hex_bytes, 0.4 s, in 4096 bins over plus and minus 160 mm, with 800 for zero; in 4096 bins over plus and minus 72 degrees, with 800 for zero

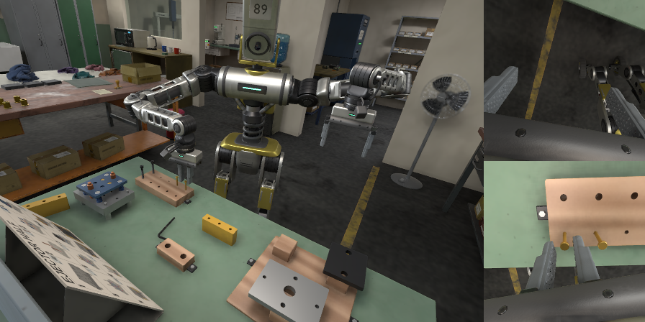R -162 515 782, 0 100 0, -93 0 37, 22. L 332 298 689, 0 100 0, -88 0 48, 110. Base. Camera 590, 4 47 88, 100 -9 0

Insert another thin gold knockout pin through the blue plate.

803807803800800800FF0800800800800800800000800800800
